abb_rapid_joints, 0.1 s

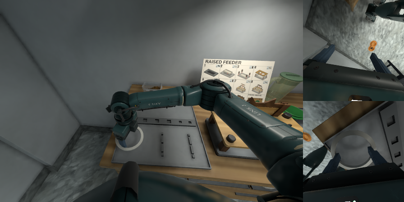R joints 78 9 -93 94 -102 86 26, 393 42 76, 0 0 -100, 87 -50 0, 85. L joints 108 105 -79 132 106 -113 131, 238 411 277, 1 0 -100, -98 -18 -1, 110. Torso joints 400. Base. Head -10 42. Camera 112 -14 535, 73 -12 -67, -17 -99 0
T_ROB_R: MoveAbsJ [78.0,8.5,-93.2,93.7,-102.3,85.9,25.9], vmax, fine, tool0;
T_ROB_R: g_MoveTo 84.6;
T_ROB_L: MoveAbsJ [107.6,104.6,-79.0,132.4,106.2,-113.1,130.9], vmax, fine, tool0;
T_ROB_L: g_MoveTo 110.0;
Set_torso [399.8];
Set_base [0.0,0.0,0.0];
Set_head [-9.5,42.0];

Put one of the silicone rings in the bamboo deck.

T_ROB_R: MoveAbsJ [83.1,7.9,-89.1,91.9,-96.9,90.7,22.6], vmax, fine, tool0;
T_ROB_R: g_MoveTo 97.6;
Set_base [-0.1,-0.1,0.0];
